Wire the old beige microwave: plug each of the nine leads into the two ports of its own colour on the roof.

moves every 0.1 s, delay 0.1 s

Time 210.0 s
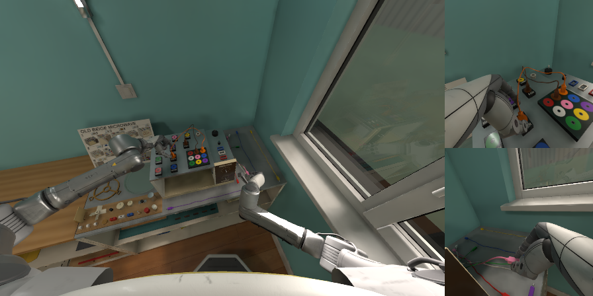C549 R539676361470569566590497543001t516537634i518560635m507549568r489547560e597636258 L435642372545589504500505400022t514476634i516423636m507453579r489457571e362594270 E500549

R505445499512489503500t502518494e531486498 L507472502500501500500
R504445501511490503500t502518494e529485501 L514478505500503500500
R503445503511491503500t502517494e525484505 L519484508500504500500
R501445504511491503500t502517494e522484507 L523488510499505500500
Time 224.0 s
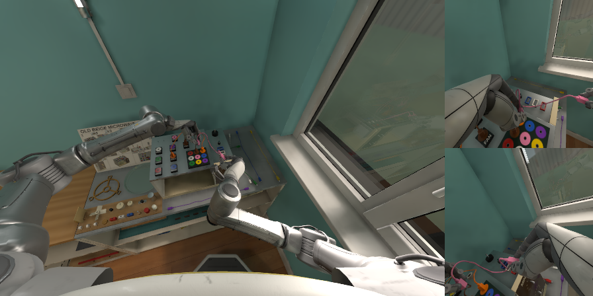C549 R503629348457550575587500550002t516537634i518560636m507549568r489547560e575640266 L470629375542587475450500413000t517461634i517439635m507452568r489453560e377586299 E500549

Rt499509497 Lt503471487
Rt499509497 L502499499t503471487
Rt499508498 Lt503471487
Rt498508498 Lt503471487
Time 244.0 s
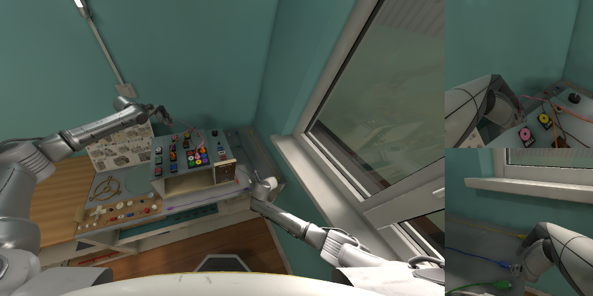C549 R565704363487587548597500525011t515531634i517570636m507547580r489543571e593636263 L429629410545589502500502400000t516462635i517441636m507453572r489455564e373575301 E500549

Lt504466485m500500497r500499497
Lt504466485m500500497
Lt504466485m500499498r500499498
Lt504466485m500499498r500499499
R500501501 L501503497t504466485
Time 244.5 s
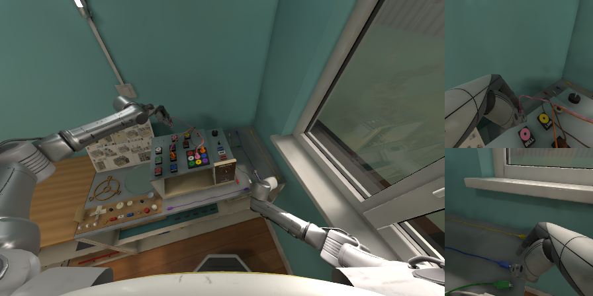C549 R565704363487587548597500525011t515531634i517570636m507547580r489543571e593636263 L429629410545589502500502400000t516462635i518441636m507452569r489454560e373575301 E500549

R500503503 L501509495t504466485
R499507506 L501518494t504466485
R498510509 L501526494t504466485
R498512509 L500529495t504466485
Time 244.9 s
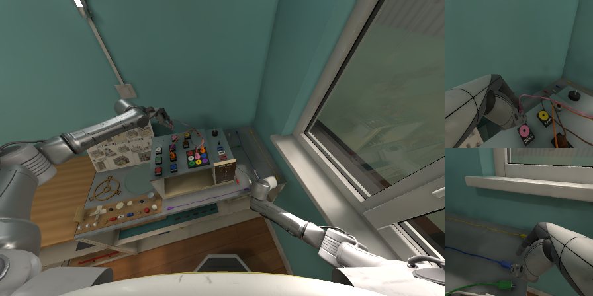C549 R564707365487587549597500525011t515531634i517570636m507547580r489543571e590636265 L429635409545589502500502400000t516462635i518441636m507452568r489453560e374579300 E500549

R498511507 L500525498t504466485
R499510504 L501519498t504466485
R499509501e495498508 L501514498t504466485
R500506500500499500500e497498507 L502508498t504466485
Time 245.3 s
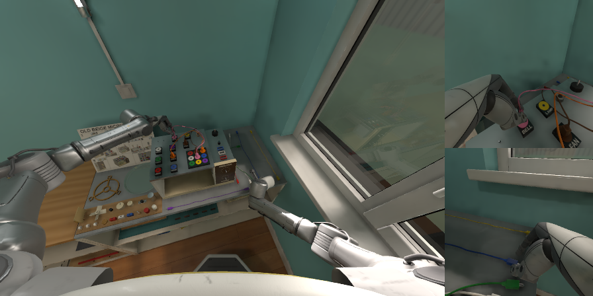C549 R563712368487587548597500525011t515531634i517570636m507547580r489543571e587636268 L429645408545589502500502400000t516462635i518441636m507452568r489453560e376584299 E500549

R501504501 L501506498t504466485
Lt504466485
Lt504466485
Lt504466485
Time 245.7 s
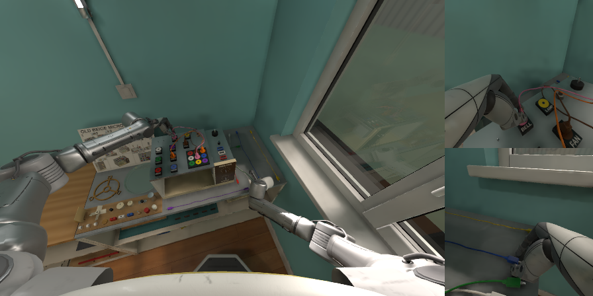C549 R563714369487587548597500526010t516532634i517570636m507547580r489543571e586636270 L429646408545589502500503400000t516462635i518441636m507452568r489453560e376585300 E500549

Rt500500501 Lt504466485
Rt500499501i500499500 Lt504469487i506531485
Rt500502501i500495500 Lt501486496i502514495
Rt501505500 Lt500501500i500500499
Ri500494500 Li500499500
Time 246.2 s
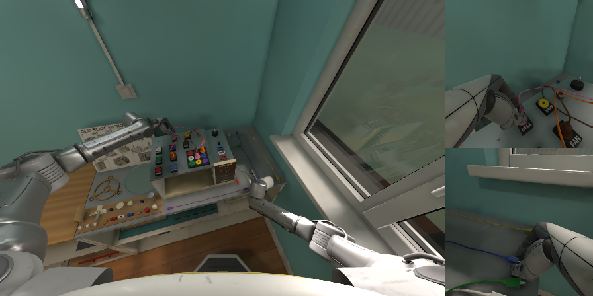C549 R563713369487587548597500526008t516533635i517568636m507547580r489543571e587636270 L429646409545589502500503400001t516463635i517440636m507452568r489453560e376585300 E500549

Rt501506500i500494500 Lt500501500
Rt501506500
Rt500502499 L501499498t500501500i500499500
Rt501508497i502492497m500500499r500500499 Lt499504499i499494499m500500502r500501502
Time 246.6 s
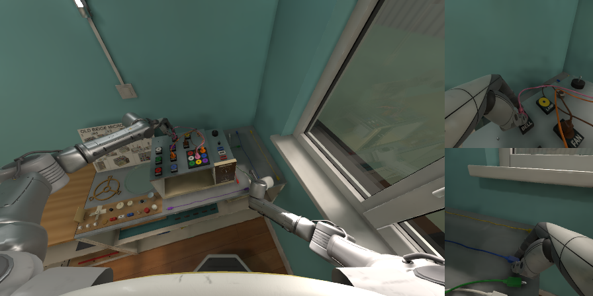C549 R563713369487587548597500526002t516537635i517563636m507547580r489543571e587636269 L429648408545589502500502400004t516465635i517439637m507452568r489453560e377585299 E500549

Rt501514495i502486494m500500496r500500497 Lt499507499i499490498r500502505
Rt502518494i503484493 Lt499508499i499488498m500501507r500503507
Rt502517494m500500496r500500497 Lt499504500i499493500m500501505r500502507
Rt502517494m500500497r500500497 Lt500501500m500501508r500501506
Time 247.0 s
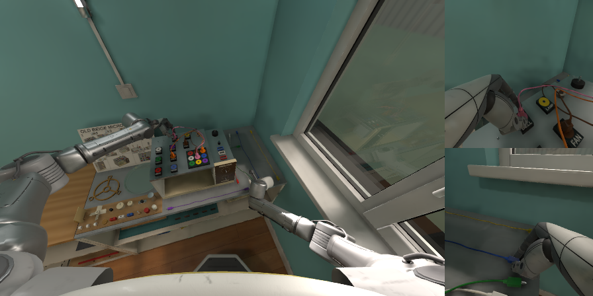C549 R563713369487587548597500526000t516537634i517560635m507547577r489543568e587636269 L429648408545589502500502400015t515472634i516428635m507452572r489456566e377585299 E500549

Rt502517494m500500497r500500497 Lt500499500m500500506
Rt501517494i502484494m500500497r500500497
Rt501516494m500500497r500501497 L501497499t500499500i500501500r500500501
Rt502516494m500500497r500501497 L501494499m499500501
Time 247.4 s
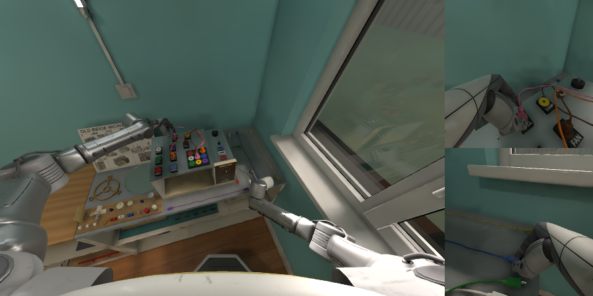C549 R563714369487587548597500526000t517538634i517561635m507547573r489544564e587636269 L429648408545589502500502400016t515472634i516427636m507453579r489457570e376585299 E500549

Rt502516495i503484494m500500497r500501497 L501490498
Rt502516495m500500497r500501498 L500488498
Rt502516495m500501497 L500488499m500500501
Rt502516495r500502499 L501492499
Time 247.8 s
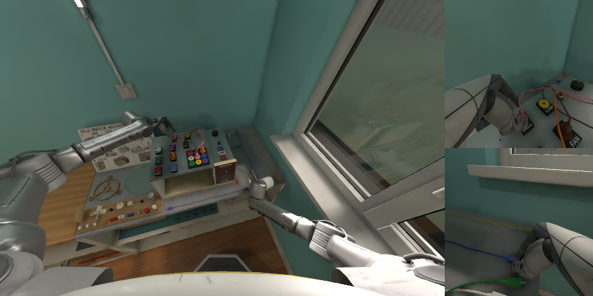C549 R563714369487587548597500526000t517538634i518561635m507548570r489545561e587636269 L428644408545589502500502400015t515471634i516427636m506453580r489457571e375583299 E500549

Rt501516495
Rt501516495
Rt501516495
Rt501516495 Li500502500
Rt502516495 Lt500496500i500505500
Rt502516494 Lt501495500i501506500
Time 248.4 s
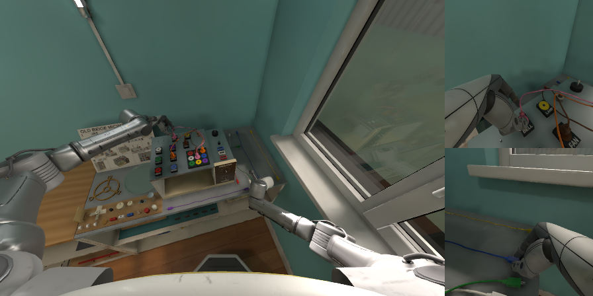C549 R563714369487587548597500526000t517538634i518561635m507548568r489547560e587636269 L428643408545589502500502400013t515470634i516429636m507453580r489457571e375583299 E500549

Rt502516494 Li501506500
Rt502516494 Lt501496500i501506500
Rt502516495 Lt500496500i500506500
Rt502516495 Lt501496500i500505500
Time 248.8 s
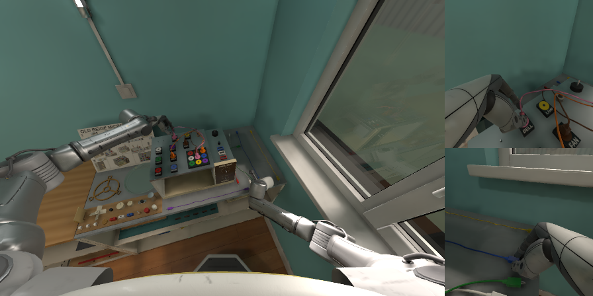C549 R563714369487587548597500526000t517538634i518561635m507548568r489547560e587636269 L428643408545589502500502400004t516465634i517436636m507453580r489457571e375583299 E500549

Lt501496500
Lt501496500
Lt500496499i501506498m500500499
Lt500501500i500501500m500499500
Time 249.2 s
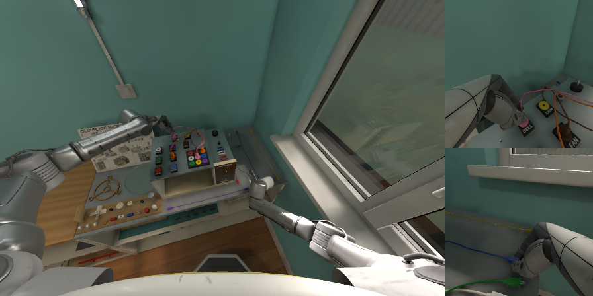C549 R563714369487587548597500526000t517538634i518561635m507548568r489547560e587636269 L428643408545589502500502400000t517460634i517440636m507453580r489457571e375583299 E500549

Lt500501500i500501500
Lt500494498i501506498m500500499r500500499
Lt501486496i502513495m500500496r500500497
Lt502483494i503516493
L501503498t502484495m500500497r500500497
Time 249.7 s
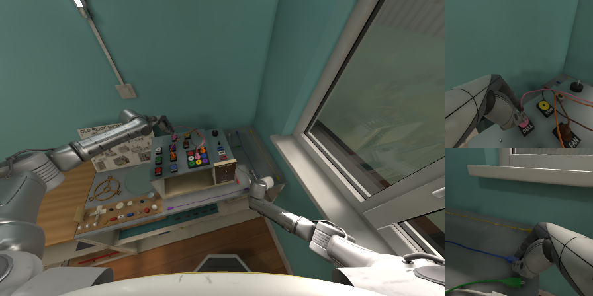C549 R563714369487587548597500526000t517538634i518561635m507548568r489547560e587636269 L428643408545589502500502400000t517459634i518442635m507453578r489457569e375583299 E500549

L500509497t501486495i503514494m500500497r500500497
L499515496t501487495m500500497r500500497
Rt502515495i502485494 L499521495t501487495m500500497r500500497
Rt502510497i501490496 L500519496t501486495i501515494m500500497r500499497
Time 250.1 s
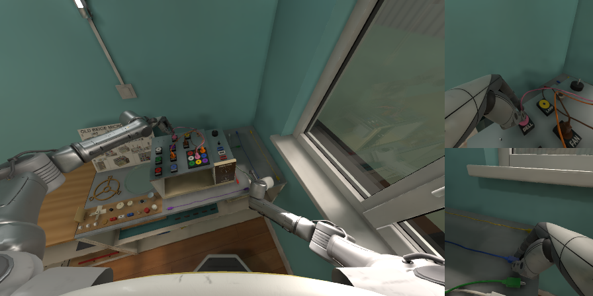C549 R563714369487587548597500526000t517538634i518561635m507548568r489547560e586636270 L428645408545589503500503400000t517458633i519442635m507452574r489457565e375584299 E500549

Rt502507498i501493498 Lt502482493i502520491m500500497r500499497
Ri501493498 L502512498t502478491i503525488m500500497r500499497e503502503
L502505500t502477491m500500497r500499498e502498504
Rt502508498i501491497 L503503500t502478491m500499497
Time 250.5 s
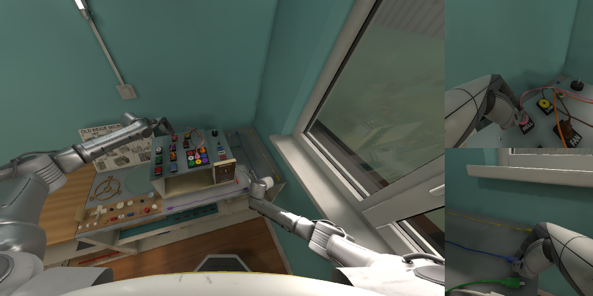C548 R563713370487587548597500526001t517538634i517562636m507548568r489547560e586636271 L427645409545589503500504400000t517458633i519442635m507452570r489455562e375583300 E500549

Rt502509497i502489496 L503503500t502478491i503523489r500498499
Rt502511496i502487495 Lt502479492i503521491
Rt502513496i502485495 Lt502481493i502519492
Rt502509498i502490497 Lt502481493
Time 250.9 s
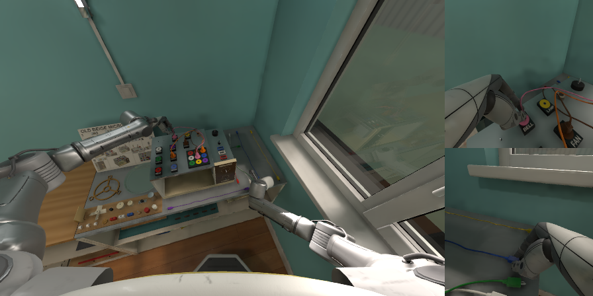C549 R563713369487587548597500526000t517538634i517561635m507548568r489547560e587636270 L428645408545589502500503400000t517459634i518443635m507451568r489453560e375583300 E500549

R501496498t501507498i501492497 L502503498t501486495i502513494m500500501r500501501
R501491497t502509498i502490497 L503502498t499500498i498499498m500501506r500502505
R501480495501500500500t502507498i501493497 L503501499t498513500i498485500m500501508r500503508
R500468493503499501500 L502500499t497517501i497481501m500501506r500501506
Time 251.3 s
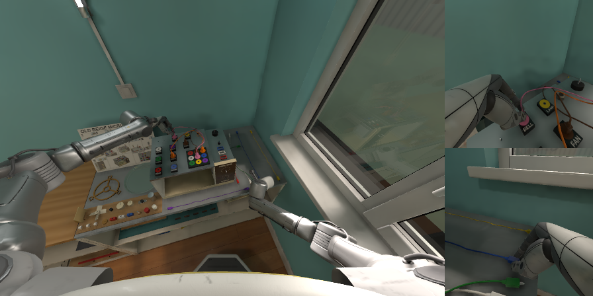C549 R563711368487587548597500526001t516538634i517561636m507548568r489547560e589636268 L428645408545589502500502400000t517460633i519441634m507452571r489455563e375583299 E500549

R497458492506497502500t502509498i501491497e521496489 L502499498t497518501i497481501r500501506
R493452493508496502500t502510497i501490497e522494490 Lt499509501i498491501m500500502
R490449494510494502500t502512496i502488496e520494490 L501495498t500502500i500498500m500500502
R489447496512494503500t502513496i502486495e519494490 L501492498i500501500m500500502r500500501
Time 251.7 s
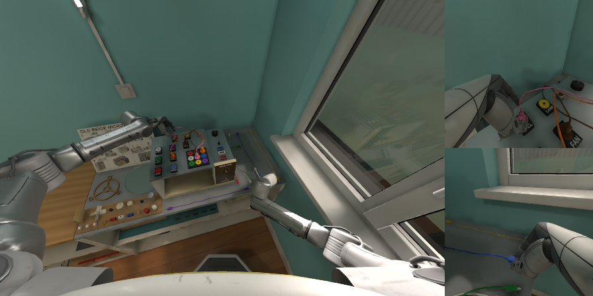C549 R561693365483582555595500530001t516538634i517562636m507548568r489547560e598634261 L428645408545589502500502400024t514478634i516422636m507453576r489457571e375583299 E500549

R489446496512494503500t503515495i503484494e517494492 L501484499m500500502
R488447496512493503500t502516494i503483493e516494494 L501475499t500499500m500500502
R489447497512493503500e515493496 L503471499m500500502
R490446497512494504500e514493498 L507472498500501500500m500500502
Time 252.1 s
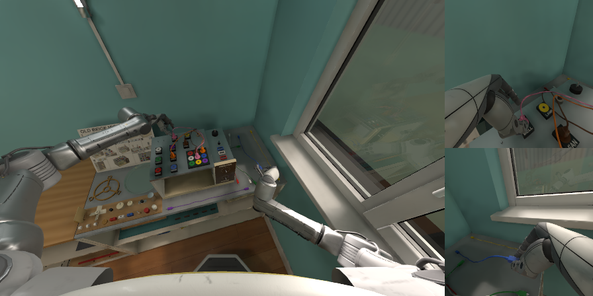C549 R555670365474571566592498539000t517539634i517561635m507548568r489547560e606632258 L429637408545589502500502400022t514476634i516423635m507453579r489457571e373579299 E500549

R493446499512494504500e514492500 L514477498500503500500
R496446501511494503500e514491503 L521483498500504500500
R498446503510494502500e514489506 L525489499500505500500
R500446504510495502500e513488509 L526491499500505499500
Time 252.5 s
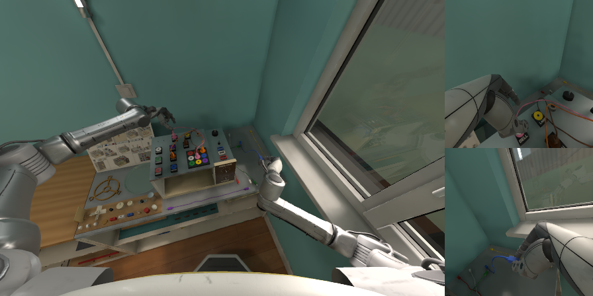C549 R552647365465559573589495546000t517538634i517561635m507548568r489547560e612628259 L435629407545589500496502400022t514476634i516423635m507453580r489457571e374575302 E500549

R498451511509496503500e508489515 L527491498499505499500
R495457521507496502500e502491524 L527491498499505500500
R491465533505497501500e494491533 L526491499500506500500
R489472542504498501500t502513496i502487495e487491540 L526492498500506500500
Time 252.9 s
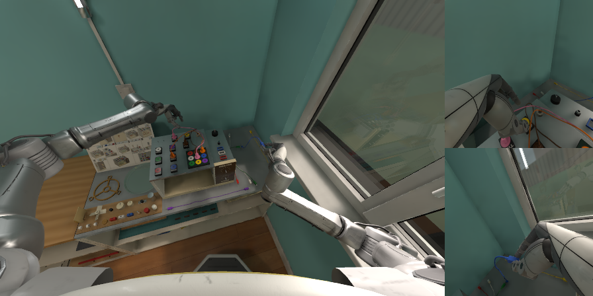C549 R550627372459549577586492551000t517538634i517561635m507548568r489547560e613624268 L446625407545589496488501401022t514476634i516423635m507453580r489457571e378575306 E500549

R487475546503499501500t502509498i502491497e484490542 L526491498500505499500
R487476547503499501500t502511497i502489496e482489542 L526492498500505499500
R488472541503498501500t502513496i502487495e484486538 L526491498500505500500
R488468531t502515495i502486495e487485534 L527491498500505500500
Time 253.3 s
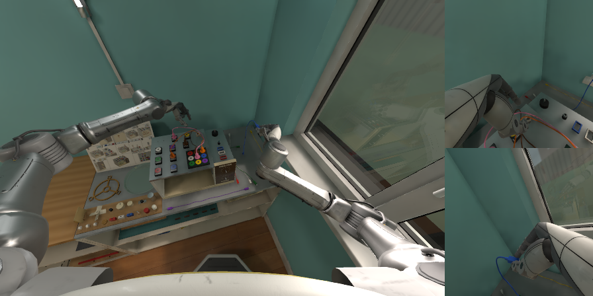C549 R545616392457545578585491552001t516538634i518561635m507548568r489547560e606619284 L457622407546589492480502402022t514476634i516423635m507453580r489457571e383574310 E500549

R489460516502498500500t503517494i503484494e492484528 L526493497500505500500
R489453502502497500500t503516494i503485494e497484523 L525495497499505499500
R488448492502496500500t502510497i501489496e500483520 L525500497499505499500
R488447489502496499500t502506498i500492497e500482520 L524504498500505500500
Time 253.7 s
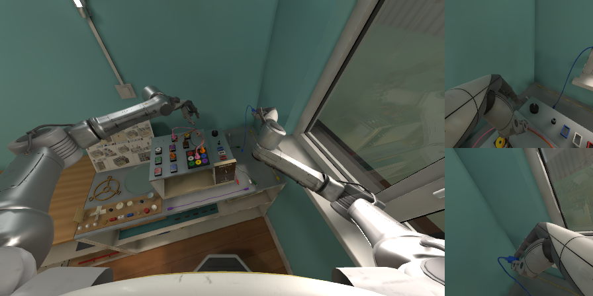C549 R540598398454543577583490555000t517539634i518561635m507548568r489547560e605612294 L468620406545588488473501404022t514476634i516423635m507453580r489457571e388574314 E500549

R489446489502496499500e498480521 L524507499500504500500
R489446489502496500500t502507498i501493498e497478522 L523508499500504500500
R488446489502496500500e496477523 L523509498500504500500
R488446489502495499500e494475524 L524508498500505499500
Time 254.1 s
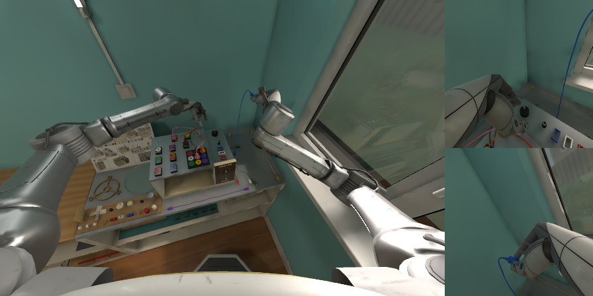C549 R534576393449541576579488560001t516538634i517561635m507548568r489547560e604603303 L478624406544588485467500406022t514476634i516423635m507453580r489457571e395576318 E500549

R488446489502495499500e493474524 L523508498500505499500
R488446489502496500500e492472524 L523507498500504500500
R488447489502496500500e491470524 L523508498500504500500
R489450489502496500500e490470522 L523508498500504500500
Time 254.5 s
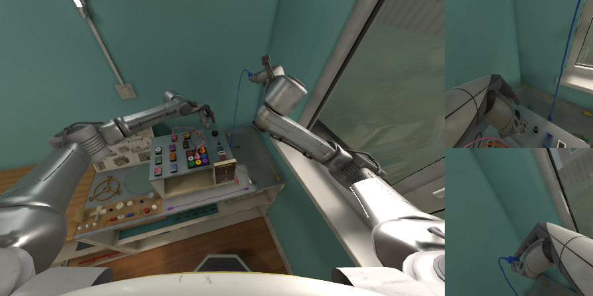C549 R529553389445540573575485564001t516538634i517562636m507548568r489547560e601591314 L488628406544588481460500408022t514476634i516423635m507453580r489457571e402578321 E500549

R491458490501497500500t502507498e490475518 L523508497500504500500
R494471493501498500500t502507498m500500501e494482511 L524507498500505500500
R497484496t502507498e498491505 L523508498500505499500
R499494497t502507498e499497502 L522507498500504499500
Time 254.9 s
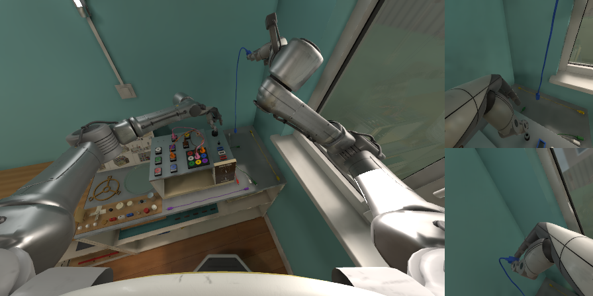C549 R526538386442539572573484567001t516538634i517562636m507548568r489547560e598583319 L498632405543588477454500411022t514476634i516423635m507453580r489457571e411580324 E500549

R500498498e499501500 L518506498500503500500
Rr500500501 L512503498
L506501498501501500500
hold
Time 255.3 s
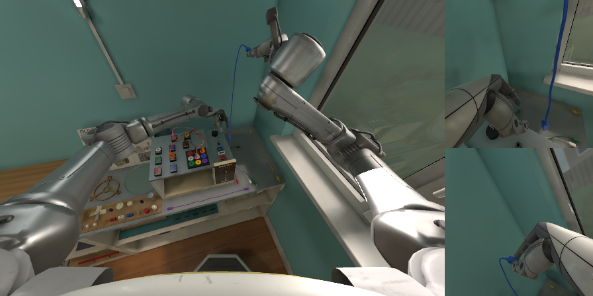C549 R525538386442539572573484567001t516538634i517562636m507548569r489547561e597583319 L504634405542587476450500413022t514476634i516423635m507453580r489457571e416581325 E500549

hold
hold
hold
hold
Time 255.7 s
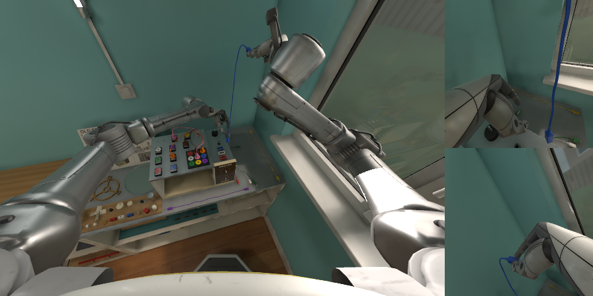C549 R525538386442539572573484567001t516538634i517562636m507548569r489547561e598583319 L505634405542587476450500413022t514476634i516423635m507453580r489457571e416581325 E500549

L499499498
R499499498 L498499498
hold
hold
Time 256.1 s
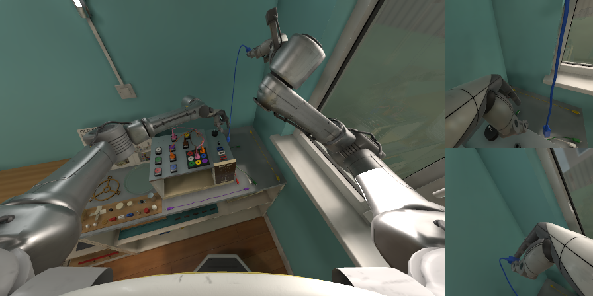C549 R525538386442539572573484567001t516538634i517562636m507548569r489547561e597583319 L504635405542587476450500413022t514476634i516423635m507453580r489457571e416581325 E500549

hold
R500499498
hold
hold
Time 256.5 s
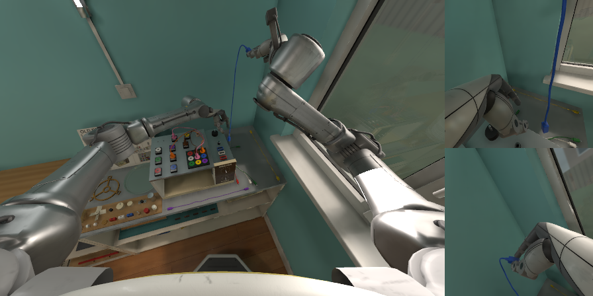C549 R525538386442539572573484567001t516538634i517562636m507548569r489547561e598583319 L504635405542587476450500413022t514476634i516423635m507453580r489457571e416581325 E500549

hold
hold
hold
hold
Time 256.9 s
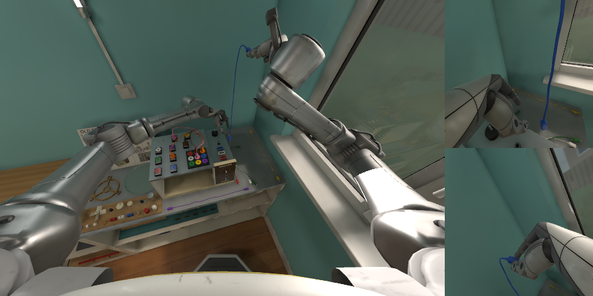C549 R525538386442539572573484567001t516538634i517562636m507548569r489547561e598583319 L504635405542587476450500413022t514476634i516423635m507453580r489457571e416581325 E500549

hold
hold
hold
hold
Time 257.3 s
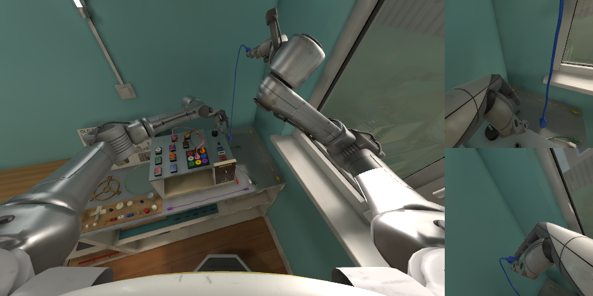C549 R525538386442539572573484567001t516538634i517562636m507548569r489547561e598583319 L504635405542587476450500413022t514476634i516423635m507453580r489457571e416581325 E500549

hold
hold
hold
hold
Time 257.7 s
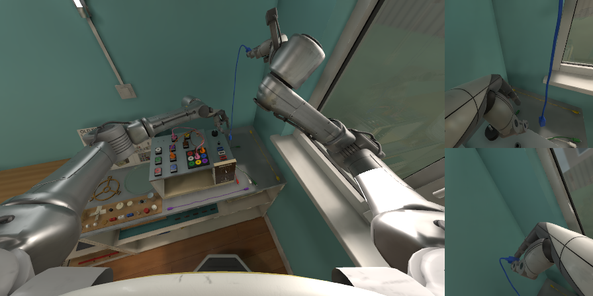C549 R525538386442539572573484567001t516538634i517562636m507548569r489547561e598583319 L504635405542587476450500413022t514476634i516423635m507453580r489457571e416581325 E500549

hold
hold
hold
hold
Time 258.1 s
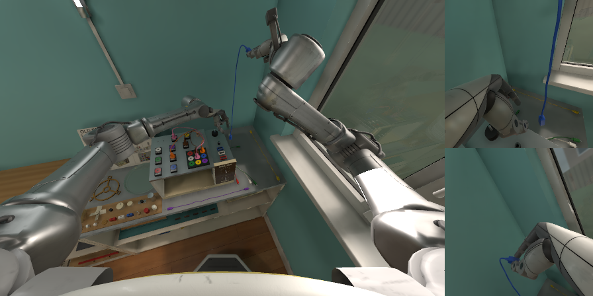C549 R525538386442539572573484567001t516538634i517562636m507548569r489547561e598583319 L504635405542587476450500413022t514476634i516423635m507453580r489457571e416581325 E500549

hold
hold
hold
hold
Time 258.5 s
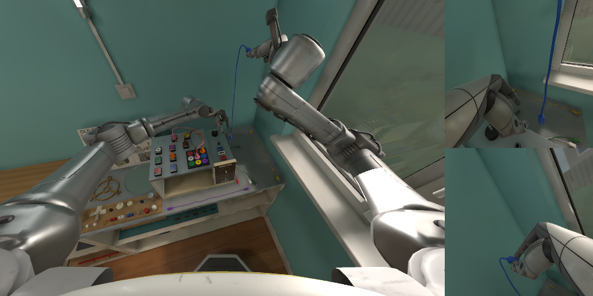C549 R525538386442539572573484567001t516538634i517562636m507548569r489547561e598583319 L504635405542587476450500413022t514476634i516423635m507453580r489457571e416581325 E500549

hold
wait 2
L501499497
L504503492499503500500t500497500i500503500
L509507487499506499500t501493499i501508499m500500499r500500499
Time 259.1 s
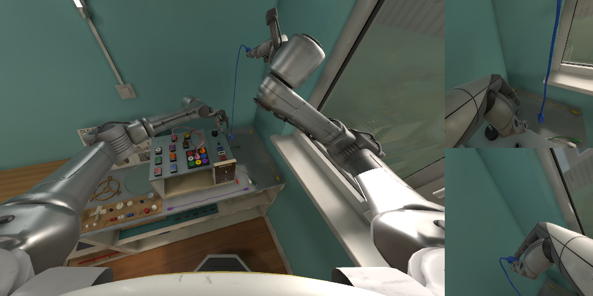C549 R525538386442539572573484567001t516538634i517562636m507548569r489547561e598583319 L505635404542587476450500414022t514476634i516423635m507453580r489457571e416581325 E500549

L514510482498508499500t500499500i500501500m500500501r500500501
L516510480498508499500t500498500i500503500m500500501r500500501
L515506484499506499500t500501501i500498501m500500501r500500501
L510501489
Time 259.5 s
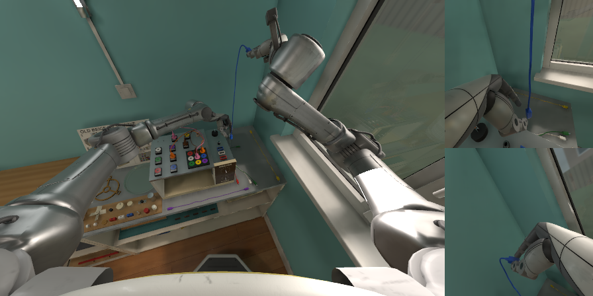C549 R525538386442539572573484567001t516538634i517562636m507548569r489547561e597583319 L510639397540586469441499420016t515472634i517426635m507453580r489457572e419584325 E500549

L504499494t500501500i500499500
Ri501492497
hold
Li499500500
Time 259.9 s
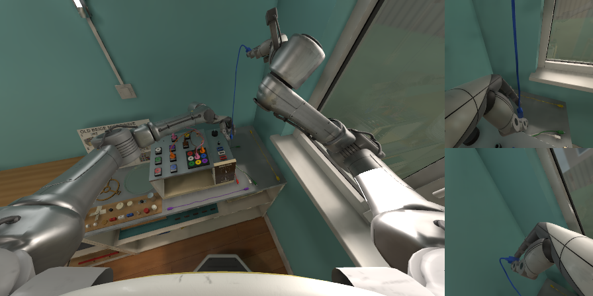C549 R525538386442539572573484567001t516538634i517561635m507548569r489547561e597583319 L512640396540586468440499420017t515473634i517426636m507453581r489457572e419584325 E500549

Lt500498500i499502500
L501498500t501495500i500505500
L501498501499500499500i500506500
L501498500t500496500i500506500
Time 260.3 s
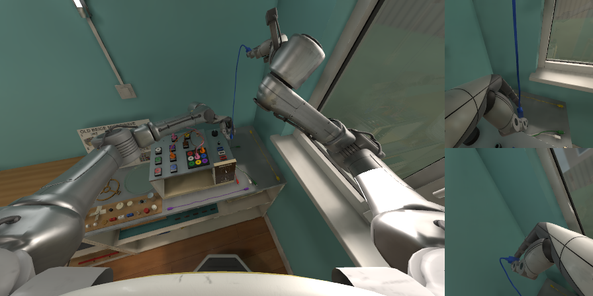C549 R525538386442539572573484567001t516538634i517561635m507548569r489547561e598583319 L512639396540586468440499420013t515470634i516429636m507453581r489457572e420584325 E500549

L500499499500500500500t500497500i500506500
Lt501497501i501506500
Lt501497500i501506500
Lt501496500i501505500
